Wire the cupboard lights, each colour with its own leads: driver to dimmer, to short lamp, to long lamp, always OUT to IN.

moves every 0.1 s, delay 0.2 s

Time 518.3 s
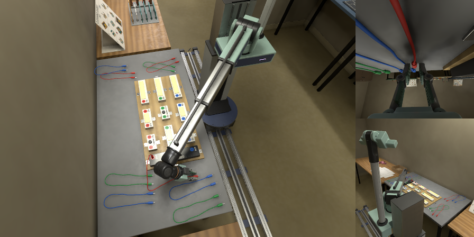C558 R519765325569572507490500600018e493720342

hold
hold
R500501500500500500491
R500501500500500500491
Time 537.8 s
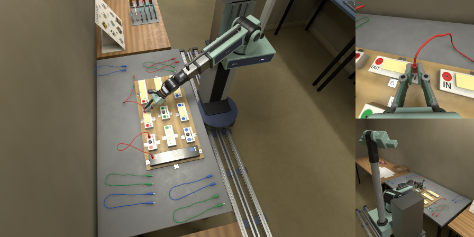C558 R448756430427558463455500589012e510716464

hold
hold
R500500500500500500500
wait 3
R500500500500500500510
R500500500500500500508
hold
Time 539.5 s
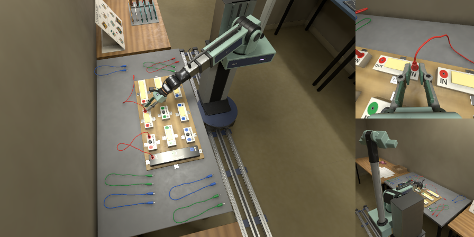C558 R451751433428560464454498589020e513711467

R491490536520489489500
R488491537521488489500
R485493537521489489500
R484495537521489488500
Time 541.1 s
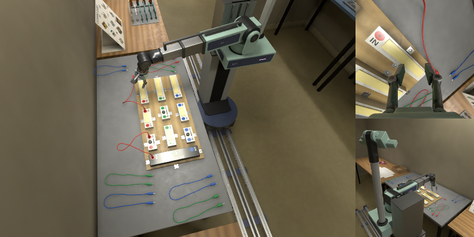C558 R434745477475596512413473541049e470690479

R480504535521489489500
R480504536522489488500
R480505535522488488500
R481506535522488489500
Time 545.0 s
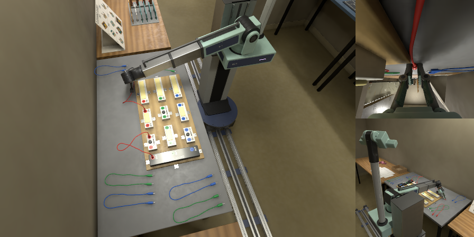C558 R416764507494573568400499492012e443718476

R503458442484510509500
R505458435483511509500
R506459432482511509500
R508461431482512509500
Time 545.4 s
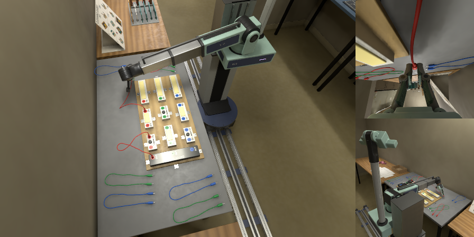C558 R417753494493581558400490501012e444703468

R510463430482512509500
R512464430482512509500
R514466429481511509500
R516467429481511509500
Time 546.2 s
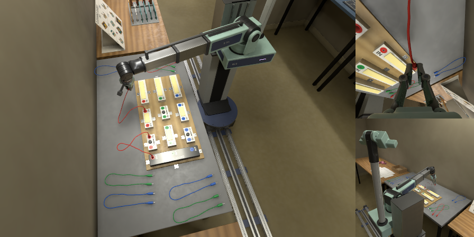C558 R424730447484596524409476534012e455677445

R527475429481511509500
R530478430481511509500
R532480431481511510500
R535484431481512510500
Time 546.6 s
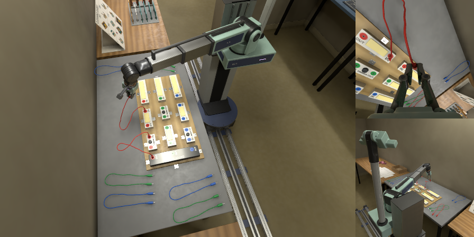C558 R432722425476597508417475550012e466669434

R538488431482512509500
R541491432482511509500
R544496435482511509500
R546502437482511510500
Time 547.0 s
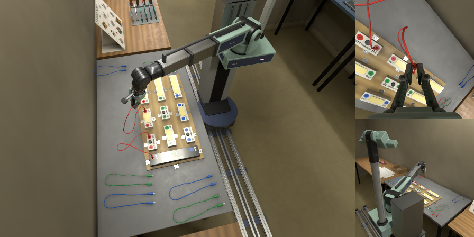C558 R441718406467594495426477563012e481667423

R548511441482511509500
R550520445482511509500
R549532452482511509500
R547541458482511509500
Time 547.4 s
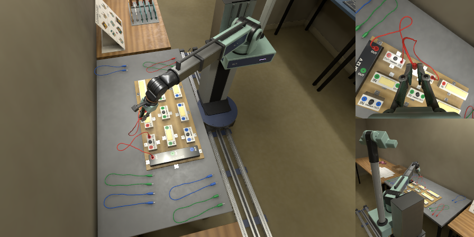C558 R455719386456588483437483575012e500672413

R540553468482511509500
R533560476482510509500
R523558486485509508500
R513549492488507506500
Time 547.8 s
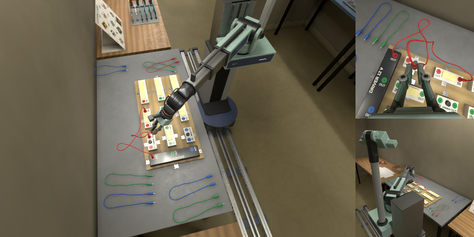C558 R470734372443577473449493586012e517690408

R495535494
R480523492496502502500
R468513490
R465507489
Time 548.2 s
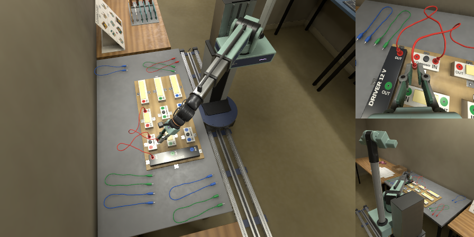C558 R472747370437571469455499589012e521704408

R473503492
hold
hold
hold
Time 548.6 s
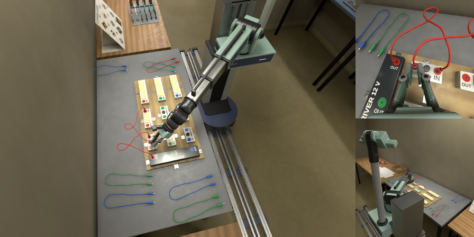C558 R462749367436570468455500589012e513706405

hold
R500503500
R500506500
R500507500
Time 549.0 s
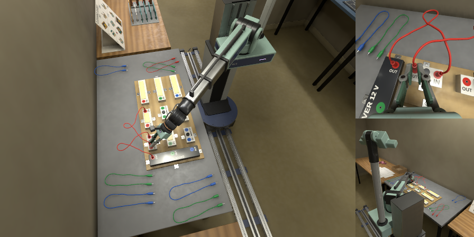C558 R461749367436570468455500589012e512706405

R500507500
R500506500
R500506500
hold
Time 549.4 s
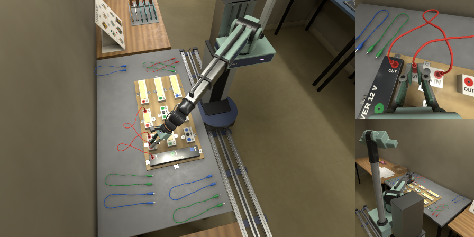C558 R461752367436570468455500589012e512708405

hold
R500502500
hold
hold
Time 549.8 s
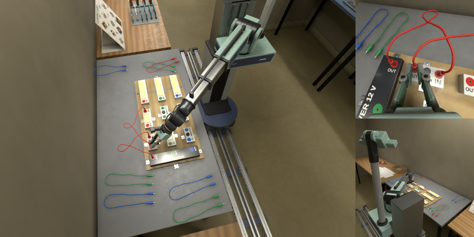C558 R461752367436570468455500589012e512709405

R500505500
R500508500
R500511500
R500513500
R500513500
R500514500
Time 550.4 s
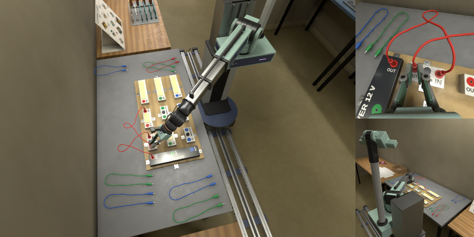C558 R461754367436570468455500589012e513710405

R500515500
R500515499
R499512499
hold
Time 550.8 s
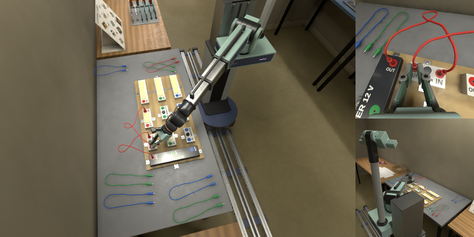C558 R462755367435569467455500589012e513712405

hold
hold
hold
R499504499
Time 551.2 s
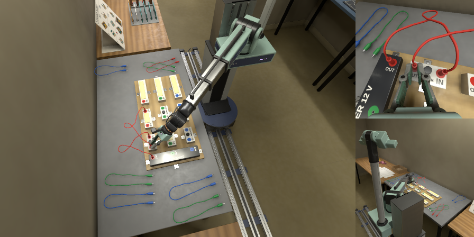C558 R462756367435569467455500589012e513713405

R499499499
R499497499
hold
hold
hold
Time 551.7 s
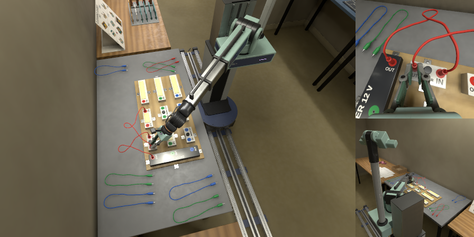C558 R461756367437571468455500589012e513711405

R500500500
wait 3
R500500500500500500510
R500500500500500500508
hold
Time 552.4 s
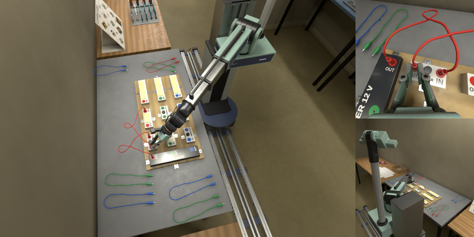C558 R461756367437570468455500589012e513711405

hold
R502497501
R507489503
R511482508500500499500
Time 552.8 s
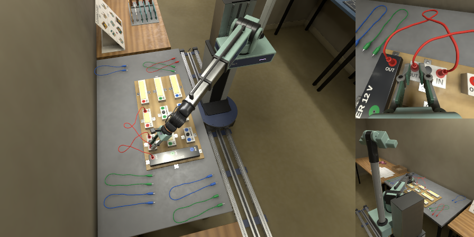C558 R462755367437570468455500589020e513711405

R513478516501500497500
R513479529503501494500
R512480546504501490500
R512483561506501487529
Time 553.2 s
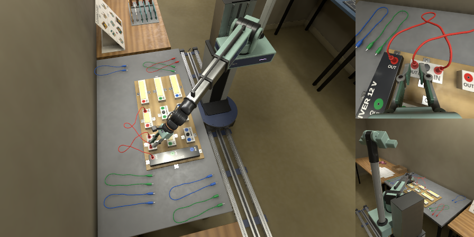C558 R465750370438572469455500589020e515705409

R512488571507501485500
R512491575507500485500
R511494576507500485500
R511496577507501485500
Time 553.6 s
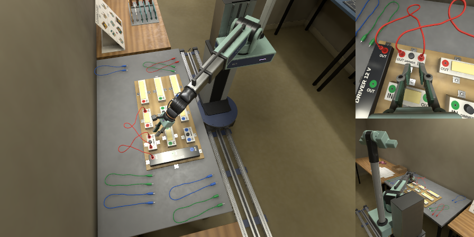C558 R469745388448581474456501590031e514696424

R510497577508501484500
R510499577508501484500
R509499578508501484500
R509500578507501485500
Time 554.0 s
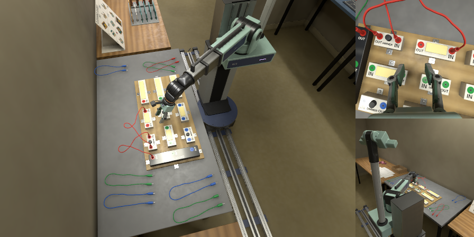C558 R472744412462590480457501590049e512691443

R509500578507501485500
R509501578508501485500
R508502578508501484500
R508503577508501484500
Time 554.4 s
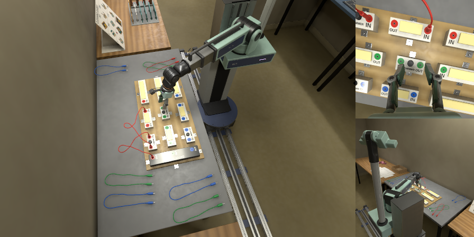C558 R475744436477596487458502591049e508688460

R508503578508501484500
R508503577508501484500
R508503578508501485500
R508504578508501485500
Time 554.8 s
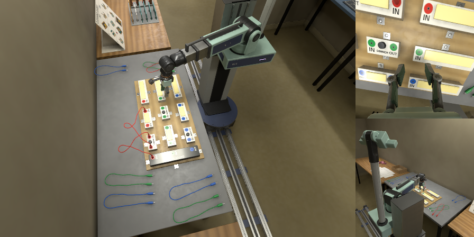C558 R478745461494600495459502591049e503687477

R508505578508501485500
R507505578508501484500
R507506578508501484500
R507506578508501484500
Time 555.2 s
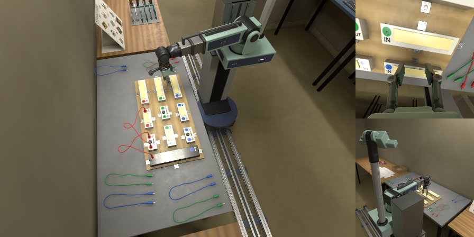C558 R482746488512599503460502592049e498689494

R507506578508500485500
R507506578508500485500
R507507578508500485500
R507508578508501484500
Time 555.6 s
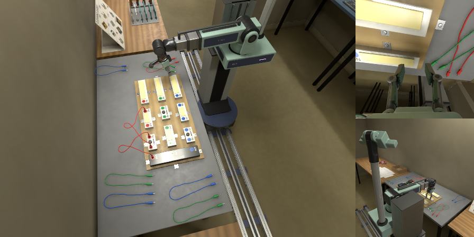C558 R484748509527596509461502592049e493692510

R506509578508501484500
R506509578508501485500
R506511577509501485500
R506512573508500486500
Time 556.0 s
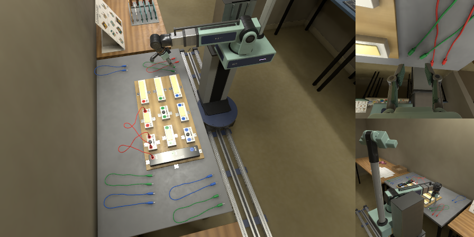C558 R487750533543589516462502593049e486698527

R505512562507500487500
R504511546506500490500
R501507528
hold
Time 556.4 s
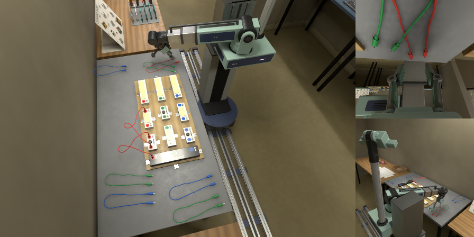C558 R489753555556580521463501593049e482705542

hold
hold
hold
hold
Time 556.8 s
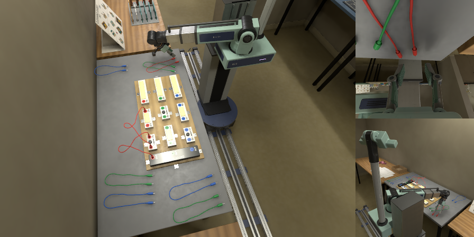C558 R489755560559578523463500593049e481706544

R499514500501499497478
R499527499503498494500
R499532499503497493500
R499528499
R500519500
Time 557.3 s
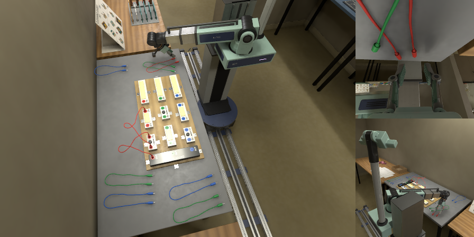C558 R489759560561575525462500592029e478713542

R500513500
hold
hold
hold
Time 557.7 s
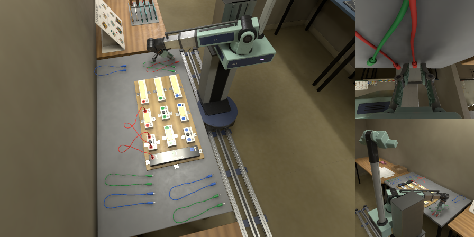C558 R489765560563573527460500592027e477718542

R500501500500500500473
hold
hold
hold
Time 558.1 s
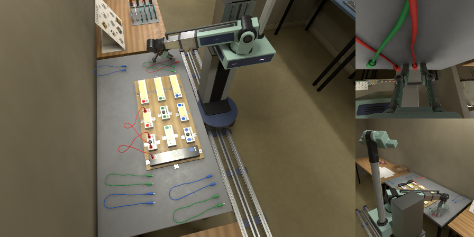C558 R489766559563573527460500592026e477718542

hold
hold
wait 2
R497489499499501504500
R493477496497501508500
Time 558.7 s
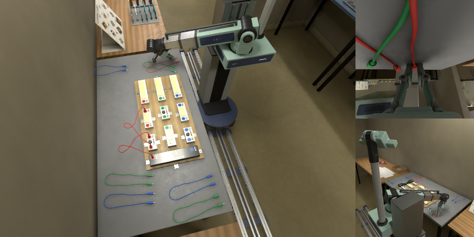C558 R489766559563573527460500592012e477718542

R486459491495502514500
R480446487493502519500
R475438483493503523500
R472435482492503524500
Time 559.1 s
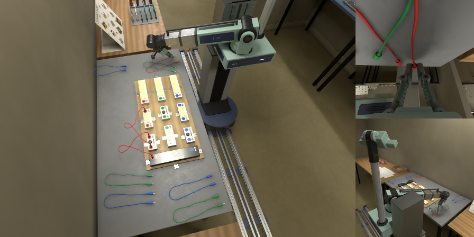C558 R485756557554581523462499592012e479706542

R470434480492503525500
R469433480492503525500
R468433479492503525500
R468434479492503525500
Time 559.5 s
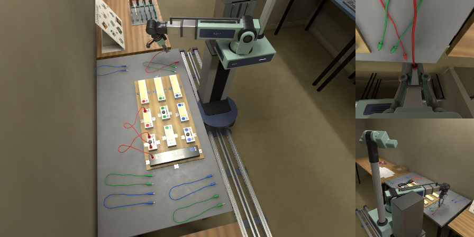C558 R475733551528595514466496594012e483683541

R468434479491502525500
R468434480491502525500
R468434480491502525500
R468434480492503525500
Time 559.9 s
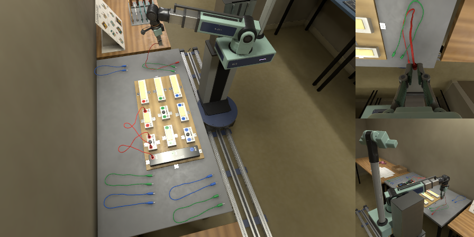C558 R465713545502600505469496595012e488663540

R468434480492503525500
R469434480492503526500
R469434480491503526500
R470434480491503526500
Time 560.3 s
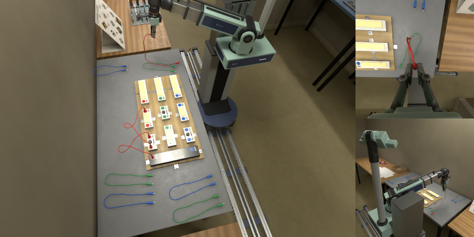C558 R456695540479598499473496596012e492647539

R470433480491503526500
R471433481492503526500
R473432482492503526500
R476433484492503525500
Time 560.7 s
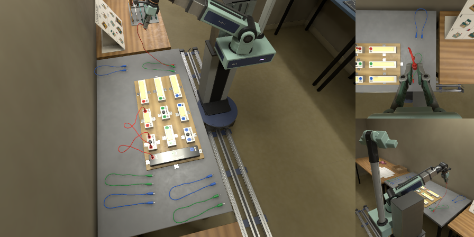C558 R447674534453588492477497597012e497634537

R482440488492502522500
R488451492494501517500
R493468496496501511500
hold
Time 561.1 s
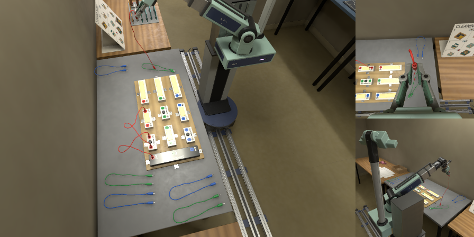C558 R441655530433573487480499598012e501625536

R498494499499500503500
hold
R500500500
hold
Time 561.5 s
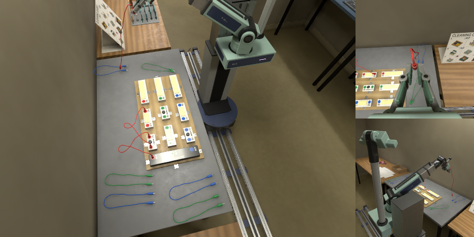C558 R440651529429569486480500598012e502624536

hold
hold
hold
hold
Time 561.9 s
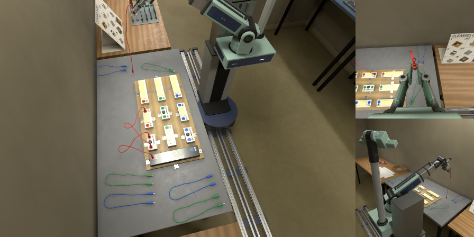C558 R440651529429569486480500598012e502624536

hold
hold
hold
hold
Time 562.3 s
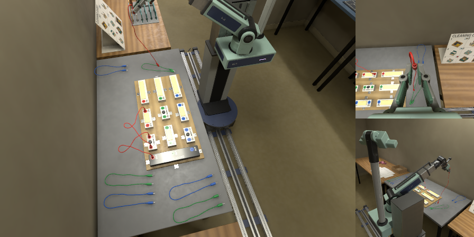C558 R440651529429569486480500598012e502624536

hold
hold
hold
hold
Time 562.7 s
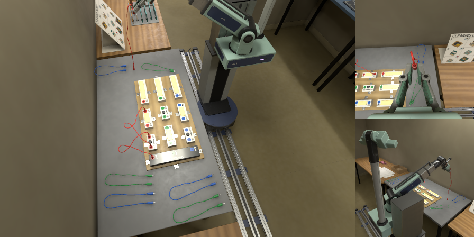C558 R440651529429569486480500598012e502624536

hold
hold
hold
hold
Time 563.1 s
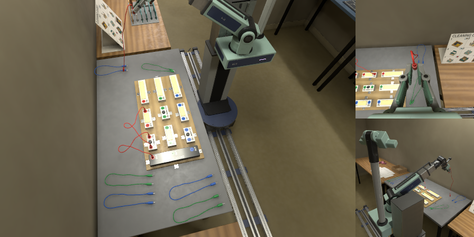C558 R440651529429569486480500598012e502624536

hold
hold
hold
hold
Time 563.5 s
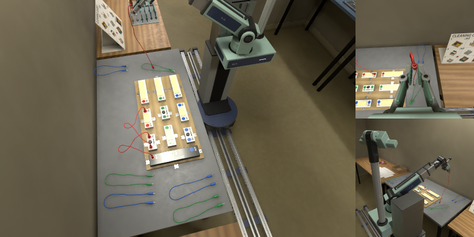C558 R440651529429569486480500598012e502624536

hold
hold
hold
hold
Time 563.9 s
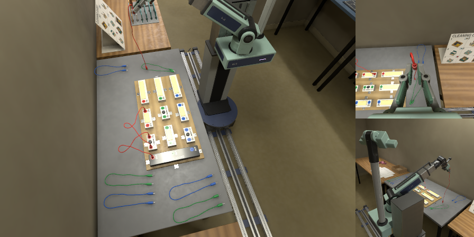C558 R440651529429569486480500598012e502624536

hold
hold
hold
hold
